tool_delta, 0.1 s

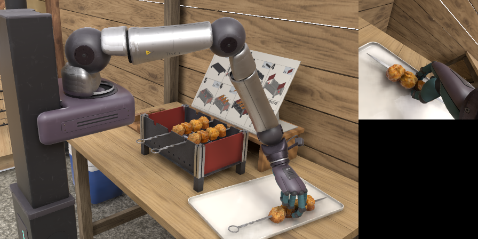R 350 660 956, 0 100 -1, 46 -1 -89, 27, tips 15 23 125, 24 60 126, 6 69 125, -10 40 66, -21 39 59. Base. Camera 686, 1 37 93, 100 -2 0

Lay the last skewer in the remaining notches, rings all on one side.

R500500500500500500484t501508499i499496499m500496499r500500497l500500498 B500500500
